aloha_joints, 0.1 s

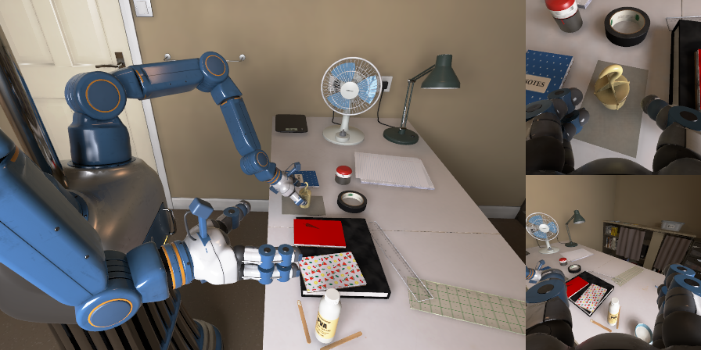R joints 27 26 -6 140 114 72 -95, 453 -204 1132, 84 54 -7, 54 -84 4, 115, tips 0 -72 116, 15 70 117, -15 70 117. L joints 47 72 24 99 12 -45 35, 557 332 800, 68 20 -70, 29 -96 0, 66, tips 0 45 114, 15 -45 116, -15 -42 115. Torso joints 273. Camera 471 -548 1477, -4 82 -56, 100 4 0
[0.814, 1.254, 0.427, 1.735, 0.216, -0.778, 0.607, 0.57, 0.000, 0.045, 0.114, 0.015, -0.045, 0.116, -0.015, -0.042, 0.115, 0.476, 0.453, -0.113, 2.448, 1.981, 1.258, -1.660, 1.00, 0.000, -0.072, 0.116, 0.015, 0.070, 0.117, -0.015, 0.070, 0.117, 0.273]

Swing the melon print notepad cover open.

[0.834, 1.188, 0.437, 1.863, 0.217, -0.837, 0.623, 0.62, 0.000, 0.048, 0.115, 0.016, -0.047, 0.117, -0.015, -0.046, 0.117, 0.477, 0.452, -0.113, 2.448, 1.981, 1.258, -1.660, 1.00, 0.000, -0.072, 0.116, 0.015, 0.070, 0.117, -0.015, 0.070, 0.117, 0.273]
